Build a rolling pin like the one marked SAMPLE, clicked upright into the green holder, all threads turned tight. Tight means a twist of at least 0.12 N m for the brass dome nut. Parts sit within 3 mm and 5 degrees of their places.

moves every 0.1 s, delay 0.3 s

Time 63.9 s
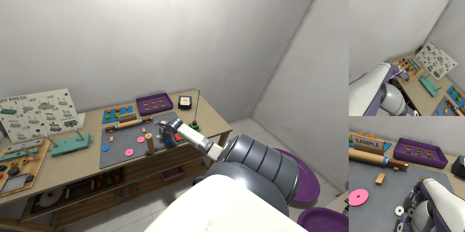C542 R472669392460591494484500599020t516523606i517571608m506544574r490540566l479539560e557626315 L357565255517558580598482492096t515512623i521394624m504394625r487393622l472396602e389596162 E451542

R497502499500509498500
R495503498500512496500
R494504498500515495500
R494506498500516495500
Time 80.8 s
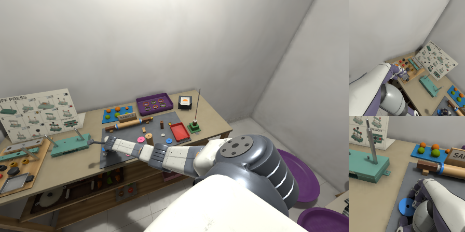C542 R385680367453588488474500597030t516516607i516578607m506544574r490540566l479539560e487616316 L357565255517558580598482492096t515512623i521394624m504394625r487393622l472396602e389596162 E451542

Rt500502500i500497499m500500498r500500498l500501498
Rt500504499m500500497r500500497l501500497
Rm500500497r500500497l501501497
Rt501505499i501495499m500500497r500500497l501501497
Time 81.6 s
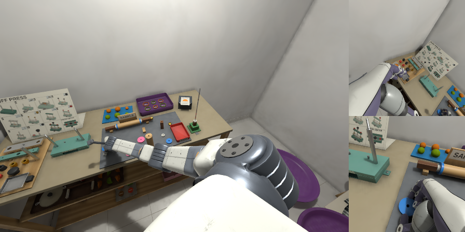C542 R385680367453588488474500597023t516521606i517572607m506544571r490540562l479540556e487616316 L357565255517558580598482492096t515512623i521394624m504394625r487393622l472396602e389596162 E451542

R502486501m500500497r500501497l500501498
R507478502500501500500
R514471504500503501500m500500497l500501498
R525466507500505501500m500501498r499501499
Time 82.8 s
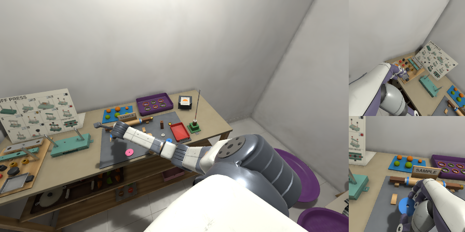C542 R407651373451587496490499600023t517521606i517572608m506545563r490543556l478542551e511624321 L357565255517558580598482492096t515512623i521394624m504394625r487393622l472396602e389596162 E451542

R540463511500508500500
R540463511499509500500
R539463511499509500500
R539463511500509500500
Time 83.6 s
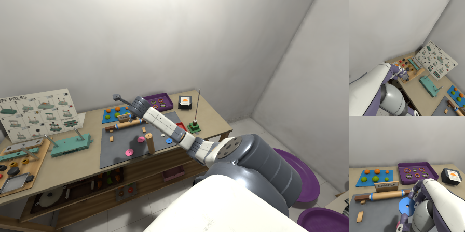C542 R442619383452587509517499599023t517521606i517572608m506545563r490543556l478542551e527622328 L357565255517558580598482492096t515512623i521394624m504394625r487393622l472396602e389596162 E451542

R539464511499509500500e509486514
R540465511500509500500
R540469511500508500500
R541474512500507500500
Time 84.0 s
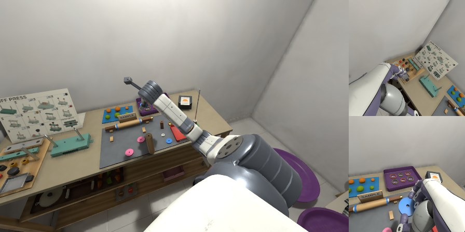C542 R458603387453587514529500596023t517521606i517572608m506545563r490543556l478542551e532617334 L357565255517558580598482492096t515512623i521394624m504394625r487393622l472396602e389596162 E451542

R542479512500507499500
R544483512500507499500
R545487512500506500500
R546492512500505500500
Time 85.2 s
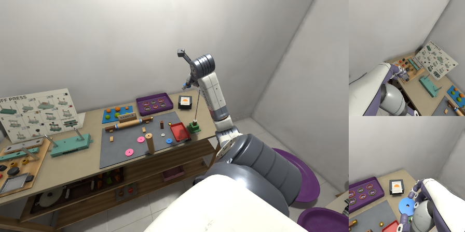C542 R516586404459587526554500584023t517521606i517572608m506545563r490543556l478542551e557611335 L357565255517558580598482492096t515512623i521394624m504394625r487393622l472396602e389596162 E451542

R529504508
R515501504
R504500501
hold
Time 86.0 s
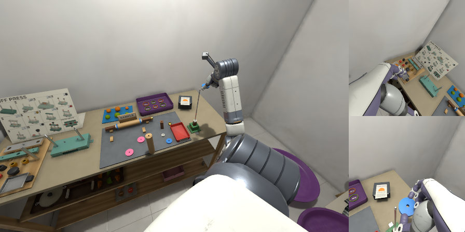C542 R540590411460587527556500583023t517521606i517572608m506545563r490543556l478542551e564614328 L357565255517558580598482492096t515512623i521394624m504394625r487393622l472396602e389596162 E451542

R485506508e498499502
R488508506
R493508503
R498508501
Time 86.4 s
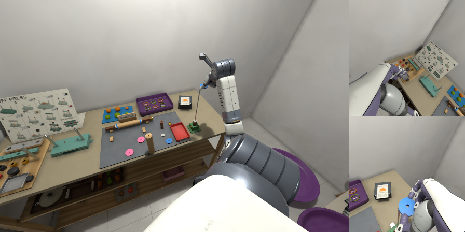C542 R537591412460587527556500583023t517521606i517572608m506545563r490543556l478542551e564613329 L357565255517558580598482492096t515512623i521394624m504394625r487393622l472396602e389596162 E451542

R500507500
R500505500
R500503500
hold
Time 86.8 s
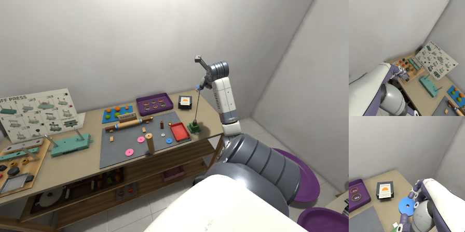C542 R534595414460588527556500583023t517521606i517572608m506545563r490543556l478542551e563614329 L357565255517558580598482492096t515512623i521394624m504394625r487393622l472396602e389596162 E451542

hold
R500500500
hold
R500501500
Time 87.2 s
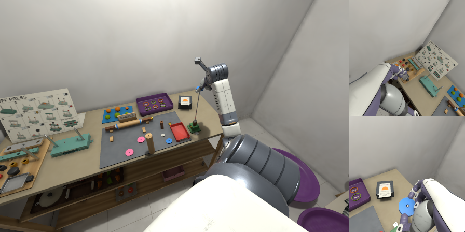C542 R534597414460587527556500583023t517521606i517572608m506545563r490543556l478542551e563615328 L357565255517558580598482492096t515512623i521394624m504394625r487393622l472396602e389596162 E451542

R500505500
R500510500
R500520500
R500529500
R500535500
R500539500
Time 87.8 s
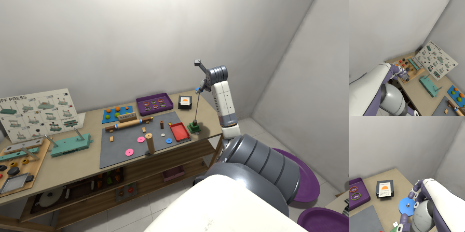C542 R534599414460587527556500583023t517521606i517572608m506545563r490543556l478542551e562616327 L357565255517558580598482492096t515512623i521394624m504394625r487393622l472396602e389596162 E451542

R500540500e500514477
R500539500
R500539500
R500539499
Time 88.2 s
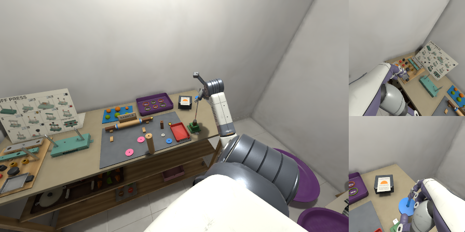C542 R534613414460587527556500583023t517521606i517572608m506545563r490543556l478542551e561623318 L357565255517558580598482492096t515512623i521394624m504394625r487393622l472396602e389596162 E451542

R500540500
R500539500
R500540500
R500539500
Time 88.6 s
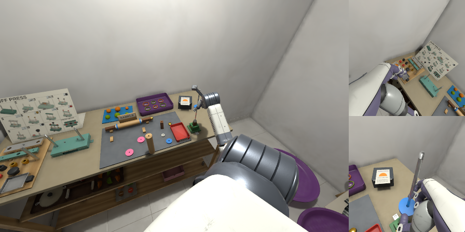C542 R534632414460587527556500583023t517521606i517572608m506545563r490543556l478542551e560628310 L357565255517558580598482492096t515512623i521394624m504394625r487393622l472396602e389596162 E451542

R500537500e498505488
R500533499
R500526499
R500519500
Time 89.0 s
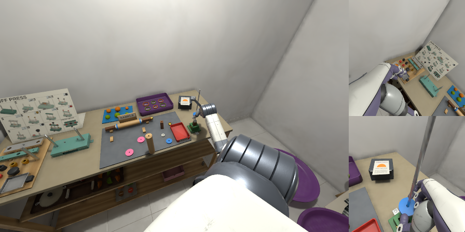C542 R534649414460587527556500583023t517521606i517572608m506545563r490543556l478542551e558631303 L357565255517558580598482492096t515512623i521394624m504394625r487393622l472396602e389596162 E451542

R500511500
R500506500
R500503500
Rt500503499i500496500
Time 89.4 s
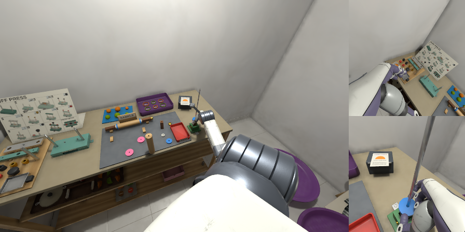C542 R534659414460587527556500583023t517521606i517572608m506545563r490543556l478542551e557633300 L357565255517558580598482492096t515512623i521394624m504394625r487393622l472396602e389596162 E451542

Rt500501500i500499500
Rt500499500i500501500
Rt499497500i500503499
Rt498495500i500505499
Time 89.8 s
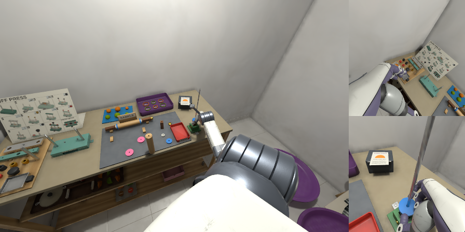C542 R534660414460587527556500583023t517521606i517573608m506545563r490543556l478542551e557633300 L357565255517558580598482492096t515512623i521394624m504394625r487393622l472396602e389596162 E451542

Rt498495501i499505500m500499505r500498504l500500503
Rt500497500i499503500m500498507r500499504l500499503
Rt501499500m500499507r500498507l501498506
Rm500500506r500499504
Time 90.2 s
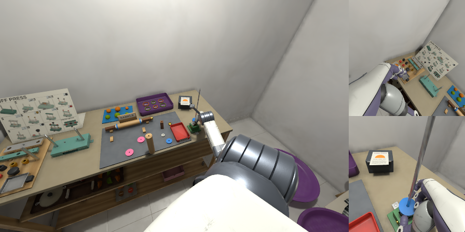C542 R534660414460587527556500583028t516518606i517576607m506545563r490543556l478542551e557633300 L357565255517558580598482492096t515512623i521394624m504394625r487393622l472396602e389596162 E451542

Rr500500503l500500503
Rr500500502l500500502
Rm500500501r500500502
Rr500500502
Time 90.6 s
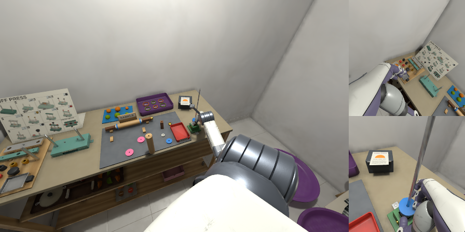C542 R534660414460587527556500583031t516515607i516579607m506543572r490541563l479539557e557633300 L357565255517558580598482492096t515512623i521394624m504394625r487393622l472396602e389596162 E451542

R500499500r500500502l501500501
R503494498r500499501
R507489494
R514488486
R520489479
R521491477
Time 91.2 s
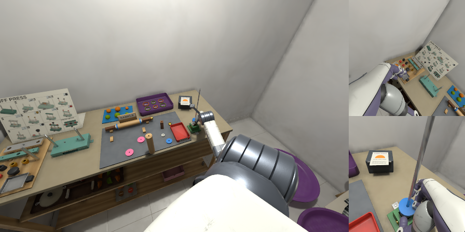C542 R534659414460587527556500583031t516515607i516579607m506543574r490541566l479539560e557633299 L357565255517558580598482492096t515512623i521394624m504394625r487393622l472396602e389596162 E451542

R520492480
R514495486
R508498491
hold
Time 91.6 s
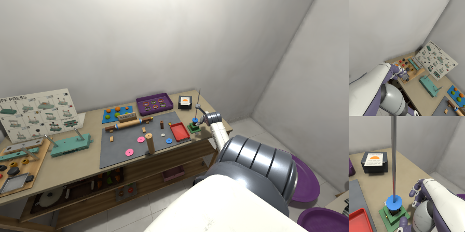C542 R542655406460587527556500583031t516515607i516579607m506543574r490540566l479539560e563632293 L357565255517558580598482492096t515512623i521394624m504394625r487393622l472396602e389596162 E451542

hold
hold
Rt500500501i500501502m500500501
Rt501496508i501506510m499501512
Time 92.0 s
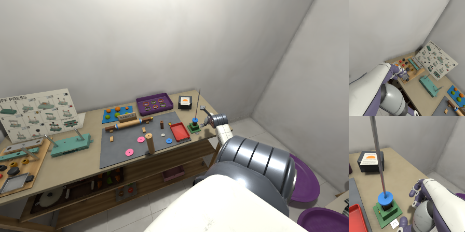C542 R546653402460587527556500583031t516515607i516579607m506543574r490540566l479539560e566632288 L357565255517558580598482492096t515512623i521394624m504394625r487393622l472396602e389596162 E451542

Rt501487515i502516516m499512533
Rt500478514i504522513m499540546
Rt499478507i507518505m501559535
Rt499487501i503507500m501548515
Rt499494499i504502500m501526502
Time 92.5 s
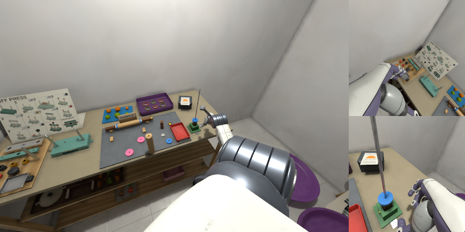C542 R546653402460587527556500583042t517510616i516588619m505545590r490540566l479539560e566632288 L357565255517558580598482492096t515512623i521394624m504394625r487393622l472396602e389596162 E451542

Ri502501500
hold
hold
R493498495501500501500t500517501i500488501m500488499e501500496
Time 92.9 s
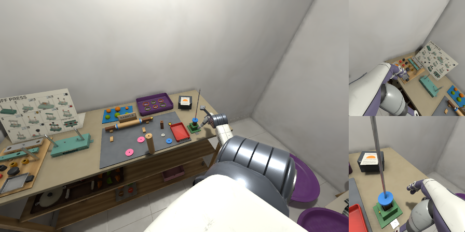C542 R546653402460587527556500583096t516489623i522605624m506604626r490540566l479539560e566632288 L357565255517558580598482492096t515512623i521394624m504394625r487393622l472396602e389596162 E451542

R484495489e497503492
R472493482501499501500t500514500i500488500m500488500
R461491476i500489500m500487501
R456493473501498502500t500504500i500499500m500498500e482508482
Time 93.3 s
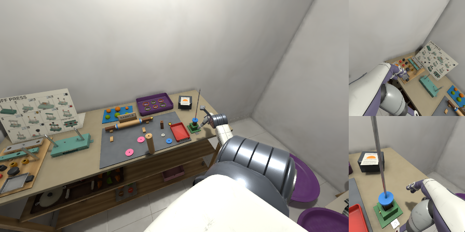C542 R545653402460587527556500583096t515488623i524605624m506606626r490540566l479539560e566632288 L357565255517558580598482492096t515512623i521394624m504394625r487393622l472396602e389596162 E451542

R455496473501498503500t500510500i500498500m500498500r500500499l500500499e498501483
R455500472502497504500t500504501i500496500m500495500r500501500l500499500e510496485
R457503472502496505500t500501500i500495500m500495500e512496486
R456507472502496506500t500499500i500501500m500499500r500500501e513495489
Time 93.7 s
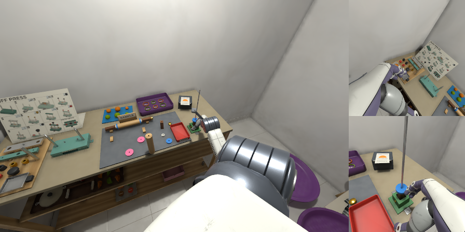C542 R530649392458586528555499584067t515506624i524588626m506588626r490540566l479539560e560635281 L357565255517558580598482492096t515512623i521394624m504394625r487393622l472396602e389596162 E451542

R454509471503496506500t500504500i500499500m500500499r500500499l500500499e510496490
R455511472503496506500t500499500i501500500r500499500l500501500e508497492
R456511472503496506500t500503500i500497500m500497500r500500499l500501500e506497495
R455511472503495506500t500498500m500498501r500500501e503498498
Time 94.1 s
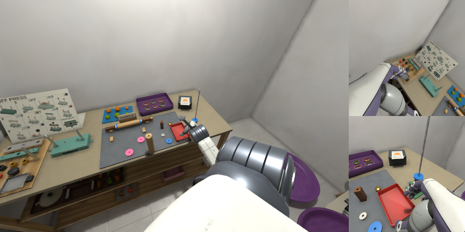C542 R513650381452583529552500586059t515511624i524585625m506585625r490541566l479539560e563634275 L357565255517558580598482492096t515512623i521394624m504394625r487393622l472396602e389596162 E451542

R456511472503495506500e498501497
R460510474503496505500e497502499
R466508479502497505500e494502499
R477506486501498503500e495502499
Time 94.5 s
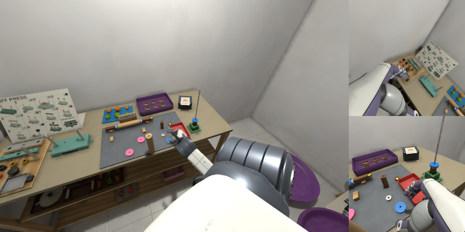C542 R491655367442576530546500589056t515513624i524584626m506583625r490540566l478539559e566633273 L357565255517558580598482492096t515512623i521394624m504394625r487393622l472396602e389596162 E451542

R486504491501498502500e498501501
R494502496e501500502
Re501500501
hold
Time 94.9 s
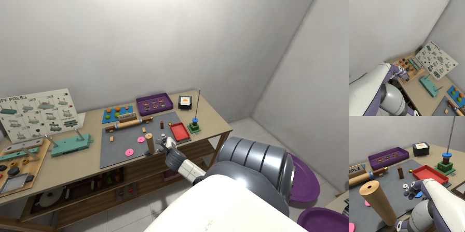C542 R476658358436571530542500591058t515511624i524583626m506583626r490540566l479539559e563634272 L357565255517558580598482492096t515512623i521394624m504394625r487393622l472396602e389596162 E451542

hold
R497502501
R494504503
R489508505e494502511
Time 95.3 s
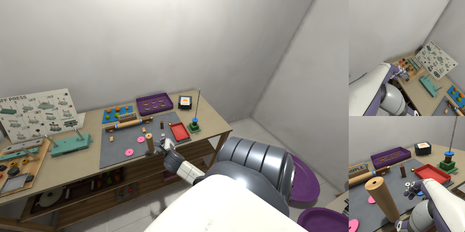C542 R474659357435570529541500591058t515511624i524583626m506583626r490540566l479539559e563634272 L357565255517558580598482492096t515512623i521394624m504394625r487393622l472396602e389596162 E451542

R486511507e492503515
R484511508e490504518
R484509507e489504514
R486506506e488503510
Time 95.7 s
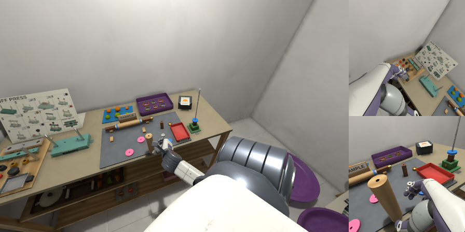C542 R472661358435570529541500591058t515511624i524583626m506583626r490540566l479539559e561635274 L357565255517558580598482492096t515512623i521394624m504394625r487393622l472396602e389596162 E451542

R489503505
R492502504
R495501502
R498501501
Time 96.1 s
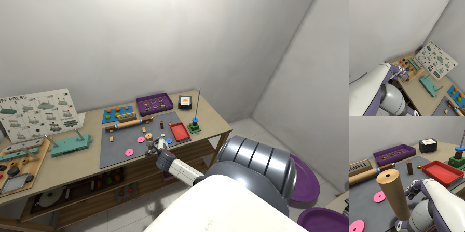C542 R465664361435570529541500591058t515511624i524583626m506583626r490540566l479539559e557636280 L357565255517558580598482492096t515512623i521394624m504394625r487393622l472396602e389596162 E451542

hold
hold
Rt500505500i500495500m500495500
hold
Ri500495500m500494500
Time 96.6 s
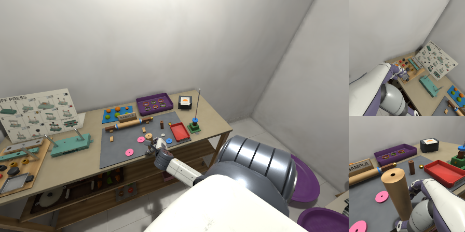C542 R463665362435571529541500591058t515511624i524583626m506583626r490540566l479539559e554637281 L357565255517558580598482492096t515512623i521394624m504394625r487393622l472396602e389596162 E451542

Rt500504500i500495500m500494500
Rt500504500i500495500m500494500
Rt500504500i500495500m500494500
Rt500504500i500494500m500494500
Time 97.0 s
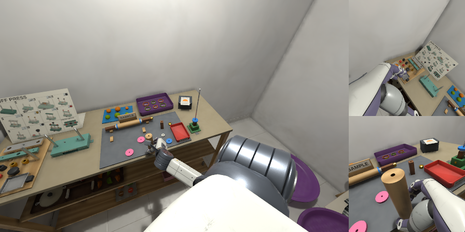C542 R463665362435571529541500591048t515515624i524578626m506578626r490540566l479539559e554637281 L357565255517558580598482492096t515512623i521394624m504394625r487393622l472396602e389596162 E451542

Rt500504500i500494500m500494500
Rt499504500i500494500m500497500
Rt499500500i500494500m500500499
Rt500505499i500498499m500496498
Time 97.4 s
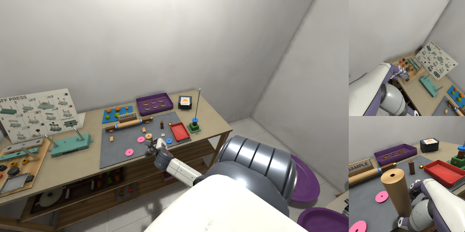C542 R463665362435571529541500591037t516520625i524572626m506570626r490540566l479539559e554637281 L357565255517558580598482492096t515512623i521394624m504394625r487393622l472396602e389596162 E451542

Rt501512498i499496499m500493498r500500498l500500498
Rt502519496i499493498m500491498r500500497
Rt502519496i499492498r500500497l501500497
Rt501519496i499491498m500490497r500500497
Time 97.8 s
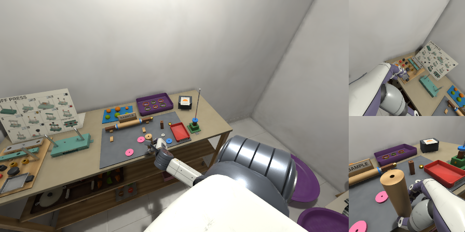C542 R463665362435570529541500591033t515520625i524568626m506568625r490540566l478539559e554637281 L357565255517558580598482492096t515512623i521394624m504394625r487393622l472396602e389596162 E451542

Rr500500497l501501498
Rr500500497l500500498
Rr500500497l500500498
hold
R500499500r500501497l500501498
